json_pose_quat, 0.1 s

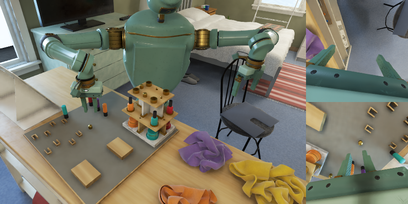R 510 -327 115, -1 0 -100, -4 -100 0, 29. L 477 344 174, 0 0 -100, -38 92 0, 110. Camera 1190 -161 634, -81 11 -58, 10 99 5
{"right": {"position": [0.510, -0.327, 0.115], "rotation": [0.000, -1.000, 0.018, 0.003], "gripper": 0.029}, "left": {"position": [0.477, 0.344, 0.174], "rotation": [0.001, 0.196, -0.981, 0.000], "gripper": 0.110}}

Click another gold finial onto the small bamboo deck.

{"right": {"position": [0.512, -0.338, 0.070], "rotation": [-0.003, -1.000, 0.005, 0.000]}, "left": {"rotation": [0.000, 0.197, -0.980, 0.000]}}
